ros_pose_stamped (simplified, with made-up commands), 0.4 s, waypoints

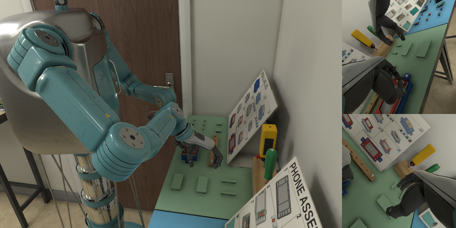R 433 -140 86, 0 0 -100, 100 -8 0, 64, tips 16 7 124, 21 86 125, 5 86 126. L 381 11 44, 0 0 -100, -71 70 -1, 0, tips 18 -35 107, 19 -53 108, 7 -45 62. Base. Camera 328 -820 624, 1 89 -45, 100 -4 -6
right_pose: {position: {x: 0.4328, y: -0.1399, z: 0.0857}, orientation: {x: 0.736, y: 0.677, z: 0.001, w: 0.003}}
right_gripper: {position: 0.0639}
right_thumb: {thumb_x: 0.0156, thumb_y: 0.0074, thumb_z: 0.1244}
right_index: {index_x: 0.0209, index_y: 0.0861, index_z: 0.1254}
right_middle: {middle_x: 0.0046, middle_y: 0.0864, middle_z: 0.1257}
left_pose: {position: {x: 0.3811, y: 0.0108, z: 0.0437}, orientation: {x: -0.385, y: 0.923, z: -0.002, w: 0.001}}
left_gripper: {position: 0.0000}
left_thumb: {thumb_x: 0.0178, thumb_y: -0.0349, thumb_z: 0.1067}
left_index: {index_x: 0.0188, index_y: -0.0535, index_z: 0.1083}
left_middle: {middle_x: 0.0067, middle_y: -0.0450, middle_z: 0.0622}
base: {forward: 0.0000, left: 0.0000, turn_left: 0.000}

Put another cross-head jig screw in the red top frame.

right_pose: {position: {x: 0.4330, y: -0.1399, z: 0.0857}, orientation: {x: 0.736, y: 0.677, z: 0.000, w: 0.003}}
right_gripper: {position: 0.0640}
right_thumb: {thumb_x: 0.0156, thumb_y: 0.0075, thumb_z: 0.1244}
right_middle: {middle_x: 0.0046, middle_y: 0.0866, middle_z: 0.1258}
left_pose: {position: {x: 0.3835, y: 0.0096, z: 0.0363}, orientation: {x: -0.386, y: 0.923, z: -0.002, w: 0.001}}
left_gripper: {position: 0.0002}
left_thumb: {thumb_x: 0.0186, thumb_y: -0.0417, thumb_z: 0.1035}
left_index: {index_x: 0.0199, index_y: -0.0476, index_z: 0.1050}
left_middle: {middle_x: 0.0067, middle_y: -0.0451, middle_z: 0.0621}
